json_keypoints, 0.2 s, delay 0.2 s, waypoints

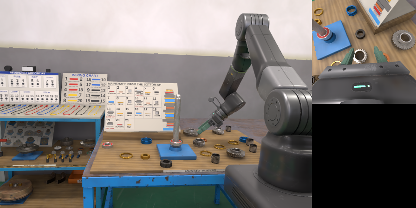R 650 59 93, 24 68 -70, 94 -34 0, 60. Base. Camera -460 409 403, 98 -10 -16, -10 -99 3
{"arm": {"points": [621.2, -22.4, 177.0, 612.3, 72.3, 93.6, 687.8, 45.0, 93.2]}, "base": [0.0, 0.0, 0.000]}

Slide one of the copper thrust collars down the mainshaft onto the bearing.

{"arm": {"points": [676.3, -67.9, 166.9, 668.2, 26.9, 83.5, 743.5, -0.9, 83.3]}, "base": [0.3, -0.3, 0.000]}
